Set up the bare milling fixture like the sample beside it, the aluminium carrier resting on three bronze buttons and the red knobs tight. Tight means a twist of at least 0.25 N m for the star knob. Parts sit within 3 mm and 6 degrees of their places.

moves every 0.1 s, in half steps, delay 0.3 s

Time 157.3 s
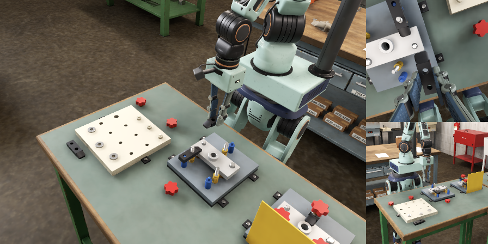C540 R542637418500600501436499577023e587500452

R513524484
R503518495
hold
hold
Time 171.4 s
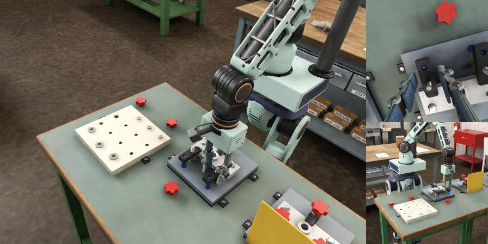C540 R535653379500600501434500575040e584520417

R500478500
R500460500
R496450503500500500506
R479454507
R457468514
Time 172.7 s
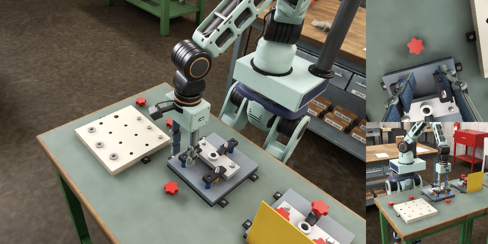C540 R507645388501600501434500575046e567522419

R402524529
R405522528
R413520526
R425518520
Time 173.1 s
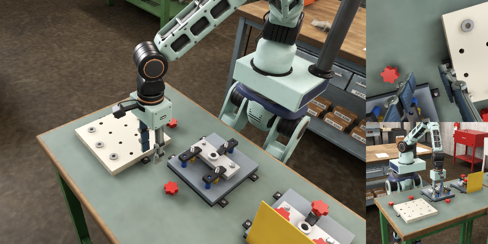C540 R489649393501600501434500575046e556529418

R440514517501500503500
R453512514
R470508510
R482504504
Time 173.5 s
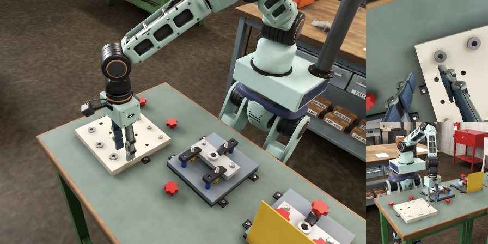C540 R470654399501600501434500575046e542539420

hold
hold
R500500500
hold
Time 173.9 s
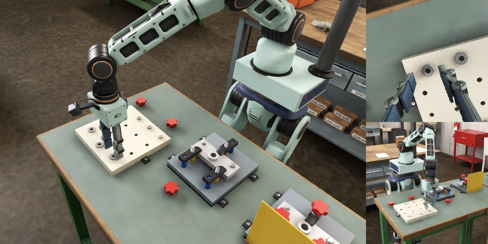C540 R462656401500600501434499575046e537543421

R500502500
R502506501
R502512501
R500518500
R500522500
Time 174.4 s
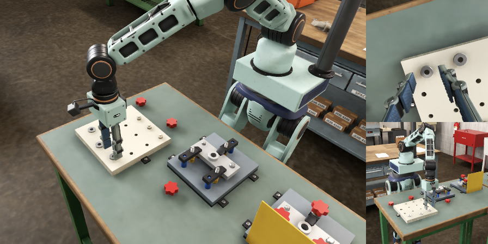C540 R462656401500600501434499575046e537543421

R500518500
R500512500
hold
hold
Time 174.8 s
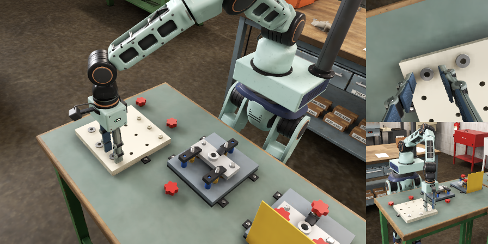C540 R462660401500600501434499575046e536545420

R500500500500500500460
R500500500500500500460
R500500500500500500460
R500500500500500500464
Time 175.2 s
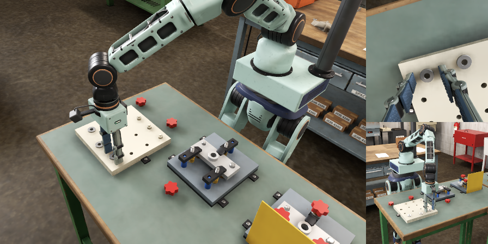C540 R462661401500600501434499575046e535546420

hold
hold
hold
hold
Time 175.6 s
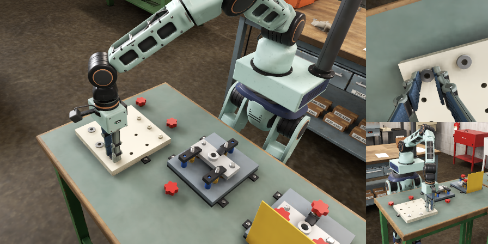C540 R462661401500600501434499575025e535546420

R502490501e504498496
R504478500
R516462499
R531452500
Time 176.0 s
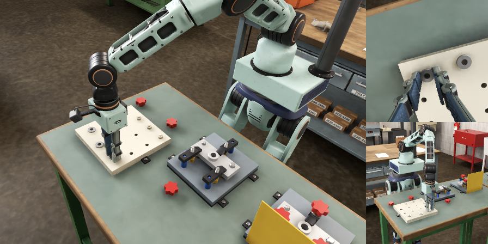C540 R462661401500600501434499575025e535546420

R556450499
R581452498501500498500
R595460498
R600466497
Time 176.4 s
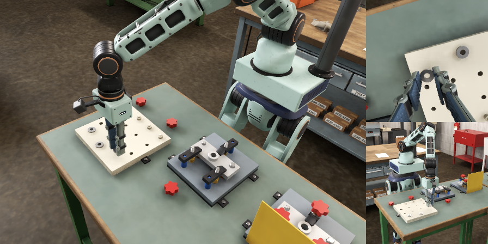C540 R467652401500600501434499575025e540540420

R600470497e575446511
R599470498e575450515
R599470498
R597474499
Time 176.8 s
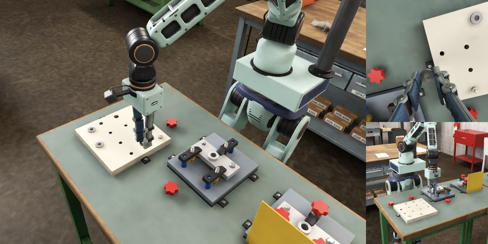C540 R488644401499600500434499575025e555525423

R590482498
R578492497
R557510497
R537524498
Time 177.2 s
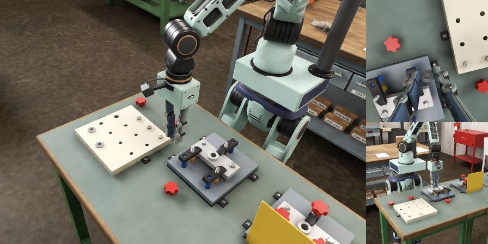C540 R509638400500600501434499575025e571514428

R518526500
R504516500
R502508501
hold
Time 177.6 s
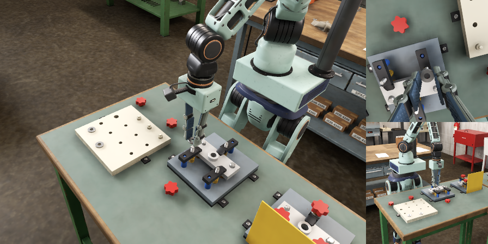C540 R521641400500600501434499575025e578511430

hold
hold
R498506499
R499514497
R500518500
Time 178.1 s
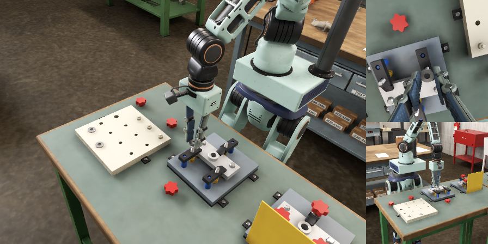C540 R521642400500600501434499575025e577511430

R500516500
R500512500
R500510500499500502500
hold
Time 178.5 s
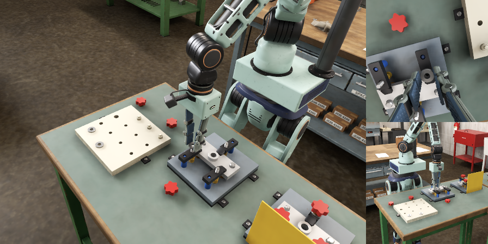C540 R521645400500600501434499575025e576513429

hold
hold
R500506500
R500512500
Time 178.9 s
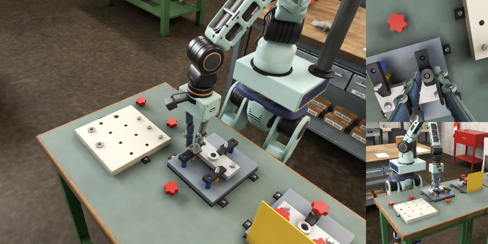C540 R521647400500600501434499575025e576513428

R500514500
R500512500
hold
R500502500
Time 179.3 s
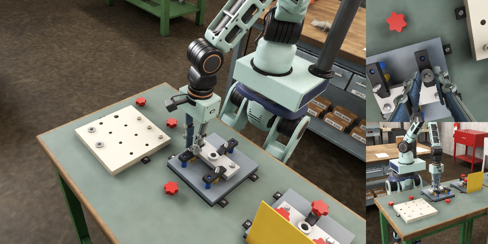C540 R521648400500600501434499575025e575514427

hold
hold
R500502500500500500517
hold
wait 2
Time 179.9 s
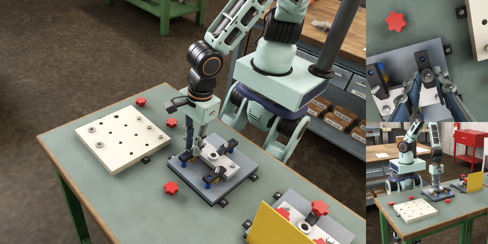C540 R521649400500600501434499575025e575514426

hold
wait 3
R498490499
R497478501500500500504
R487464503
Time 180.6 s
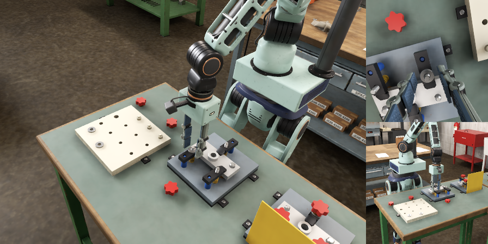C540 R521650400500600501434499575042e575514426

R470458505
R444468510e482502500
R420486516e462518487
R407506516e443530480
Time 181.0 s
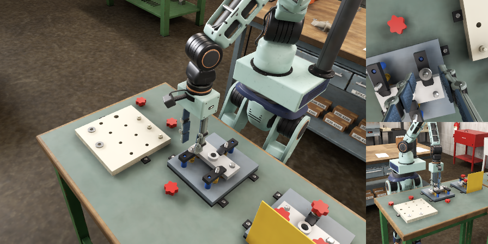C540 R519644400499600501434499575046e575513429

R402518518e432538479
R400524517e428544482
R399526519e427550486
R401526519e427552490
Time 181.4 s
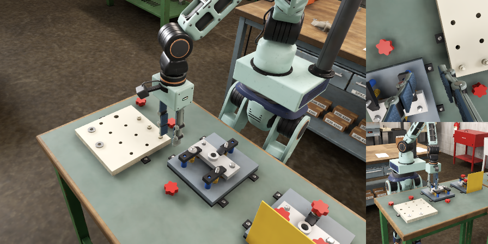C540 R501642404500600501434499575046e568516427

R399526519e427554494
R399528519e427556499
R404526517500500500500e428560504
R411524516e436558508
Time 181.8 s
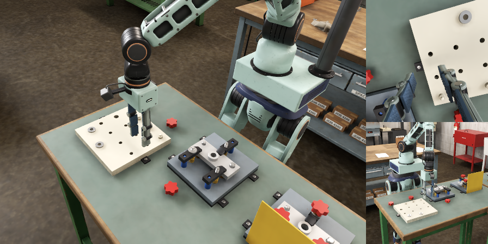C540 R479647408501600501434499575046e552526424

R424520513e445552511
R438516511e456542512
R451512509e468534511
R468508506e480522508
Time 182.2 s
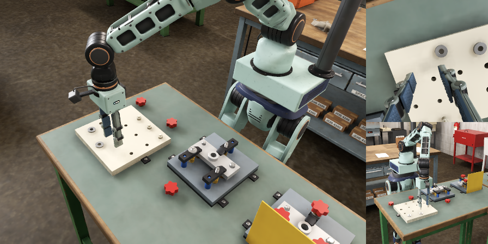C540 R457654412502600502434500575046e533543425

R483506503e489512504
R493502501e497504501
hold
R500500500
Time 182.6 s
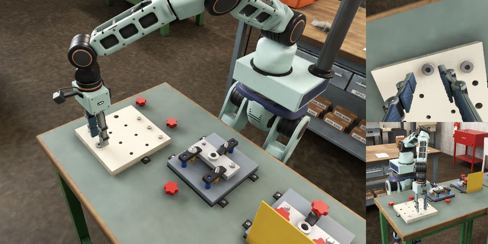C540 R450656413501600501434500575046e528548427

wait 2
R500506500
R500512500
R500518500
R500520500
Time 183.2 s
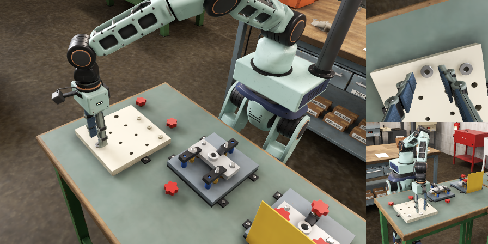C540 R449656413501600501434500575046e527549427

R500518500
R500512500
R502506501
hold
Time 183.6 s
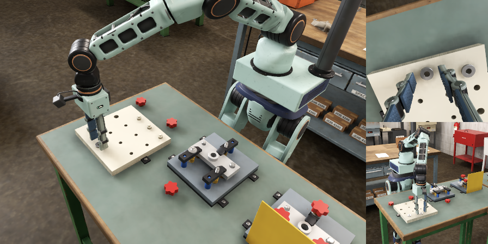C540 R449659413501600501434500575046e527550426

hold
R498500499500502500460
R500500500500502500460
R500500500500500500460
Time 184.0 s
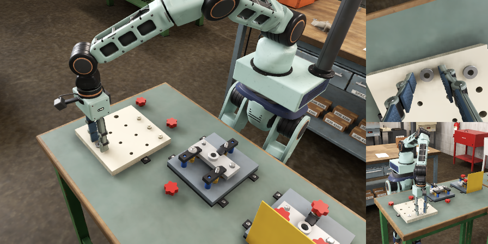C540 R449661413501600501434499575046e526551426

R500500500500500500463
hold
R500500500
hold
